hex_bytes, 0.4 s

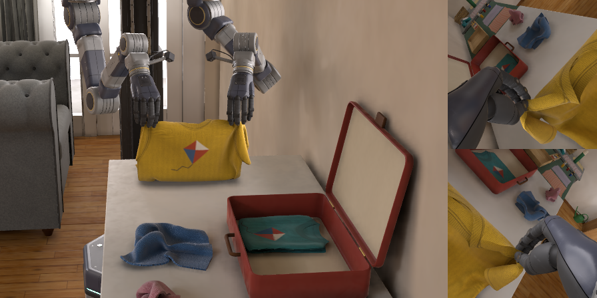R -198 650 1948, 0 100 0, 38 0 -92, 0, tips 16 43 123, 19 57 126, 5 55 124, -12 50 122, -27 52 109. L 45 649 1980, 0 100 0, 13 0 99, 0, tips 16 -49 120, 23 -58 125, 5 -56 124, -12 -53 122, -28 -54 109. Base. Camera 858, 1 35 94, 100 -2 0

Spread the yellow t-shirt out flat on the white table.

800800800800800800FFF800800800800800800800800800800800800800800800804803806800800800FFF800800800800800800800800800800800800800800800800800800
